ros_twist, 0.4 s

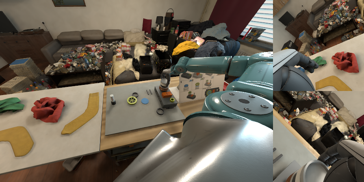R 376 -594 146, -1 -1 -100, 89 -46 0, 61, tips 15 7 125, 21 83 125, 4 84 125. L 449 250 526, 0 0 -100, -100 0 0, 96, tips 15 12 123, 21 -106 124, 4 -106 125. Head -42 45. Camera 104 -54 595, 53 -47 -70, -67 -75 0

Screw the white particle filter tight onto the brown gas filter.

right_twist: {linear: {x: 0.004, y: -0.009, z: 0.001}, angular: {x: -0.04, y: -0.01, z: -1.83}}
right_gripper: {position: 0.046}
right_thumb: {thumb_x: 0.000, thumb_y: 0.000, thumb_z: 0.000}
right_index: {index_x: 0.000, index_y: 0.000, index_z: 0.000}
right_middle: {middle_x: 0.000, middle_y: 0.000, middle_z: 0.000}
left_twist: {linear: {x: 0.000, y: 0.000, z: 0.000}, angular: {x: 0.00, y: 0.00, z: 0.00}}
left_gripper: {position: 0.096}
left_thumb: {thumb_x: 0.000, thumb_y: 0.000, thumb_z: 0.000}
left_index: {index_x: 0.000, index_y: 0.000, index_z: 0.000}
left_middle: {middle_x: 0.000, middle_y: 0.000, middle_z: 0.000}
head: {pan: 0.00, tilt: 0.00}
